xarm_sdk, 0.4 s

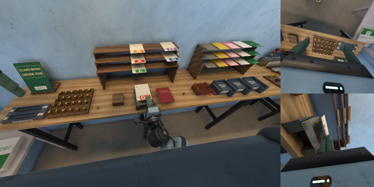R 474 -99 952, 100 2 -1, 1 1 100, 1. L 384 368 1172, 0 0 -100, 0 100 0, 110. Base. Head -8 49. Camera 158 -11 1372, 65 -9 -76, -14 -99 0
right.set_servo_cartesian([474.4, -99.1, 951.9, 90.3, 0.4, 91.1])
right.set_gripper_position(10)
left.set_servo_cartesian([383.6, 368.4, 1171.6, 179.9, 0.1, -179.9])
left.set_gripper_position(850)
base.move(0.0, 0.0, 0.0)
head.move(-8.1, 49.1)

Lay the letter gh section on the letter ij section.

right.set_servo_cartesian([474.2, -99.0, 939.8, 90.3, 0.3, 90.9])
right.set_gripper_position(0)
left.set_servo_cartesian([383.4, 368.4, 1171.6, 179.9, 0.1, -179.9])
base.move(-0.1, -0.1, 0.0)
